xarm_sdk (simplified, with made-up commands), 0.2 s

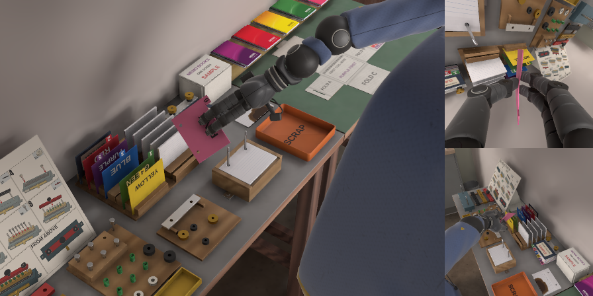R 689 -35 1010, 34 74 -58, -49 67 56, 0, tips 0 -10 175, 15 8 177, -15 8 177. Base. Camera -295 657 2028, 59 -44 -67, -59 -81 0
arm.set_servo_cartesian([689.2, -35.0, 1009.9, 136.2, 36.3, -173.3])
arm.set_gripper_position(0)
arm.move_thumb(0.0, -9.6, 175.2)
arm.move_index(15.2, 8.2, 177.3)
arm.move_middle(-15.2, 8.1, 177.4)
base.move(0.0, 0.0, 0.0)

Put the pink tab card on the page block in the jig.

arm.set_servo_cartesian([669.6, -69.6, 1007.8, 123.2, 32.4, -195.2])
arm.set_gripper_position(1)
arm.move_thumb(0.0, 15.6, 160.3)
arm.move_index(15.2, -12.8, 166.7)
arm.move_middle(-15.2, -12.6, 166.7)
